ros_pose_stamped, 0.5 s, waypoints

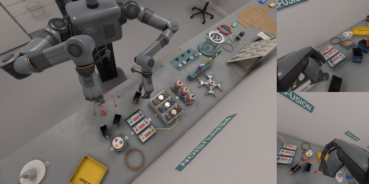R 560 -164 1235, 0 0 -100, 97 -25 0, 0, tips 18 37 108, 24 50 110, 6 45 65, -13 42 58. L 538 82 963, -1 -29 -96, -100 0 1, 33, tips 17 -22 124, 26 -71 125, 6 -71 124, -13 -41 67. Base. Camera 809 -139 1780, -33 23 -92, 46 89 6
right_pose: {position: {x: 0.5603, y: -0.1637, z: 1.2346}, orientation: {x: 0.791, y: 0.612, z: -0.001, w: 0.001}}
right_gripper: {position: 0.0000}
right_thumb: {thumb_x: 0.0179, thumb_y: 0.0372, thumb_z: 0.1079}
right_index: {index_x: 0.0242, index_y: 0.0504, index_z: 0.1095}
right_middle: {middle_x: 0.0056, middle_y: 0.0448, middle_z: 0.0647}
right_ring: {ring_x: -0.0135, ring_y: 0.0420, ring_z: 0.0579}
left_pose: {position: {x: 0.5381, y: 0.0823, z: 0.9625}, orientation: {x: 0.699, y: -0.700, z: 0.103, w: 0.107}}
left_gripper: {position: 0.0326}
left_thumb: {thumb_x: 0.0166, thumb_y: -0.0222, thumb_z: 0.1237}
left_index: {index_x: 0.0257, index_y: -0.0713, index_z: 0.1247}
left_middle: {middle_x: 0.0056, middle_y: -0.0713, middle_z: 0.1242}
left_ring: {ring_x: -0.0131, ring_y: -0.0407, ring_z: 0.0668}
base: {forward: 0.0000, left: 0.0000, turn_left: 0.000}

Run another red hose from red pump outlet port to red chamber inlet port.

right_pose: {position: {x: 0.5798, y: -0.0892, z: 1.2335}, orientation: {x: 0.796, y: 0.605, z: 0.003, w: 0.002}}
right_thumb: {thumb_x: 0.0179, thumb_y: 0.0414, thumb_z: 0.1061}
right_index: {index_x: 0.0242, index_y: 0.0458, index_z: 0.1068}
right_middle: {middle_x: 0.0056, middle_y: 0.0443, middle_z: 0.0651}
right_ring: {ring_x: -0.0132, ring_y: 0.0413, ring_z: 0.0586}
left_pose: {position: {x: 0.5382, y: 0.0823, z: 0.9620}, orientation: {x: 0.699, y: -0.700, z: 0.103, w: 0.107}}
left_gripper: {position: 0.0329}
left_thumb: {thumb_x: 0.0165, thumb_y: -0.0219, thumb_z: 0.1236}
left_index: {index_x: 0.0259, index_y: -0.0712, index_z: 0.1247}
left_middle: {middle_x: 0.0056, middle_y: -0.0714, middle_z: 0.1242}
left_ring: {ring_x: -0.0134, ring_y: -0.0406, ring_z: 0.0669}
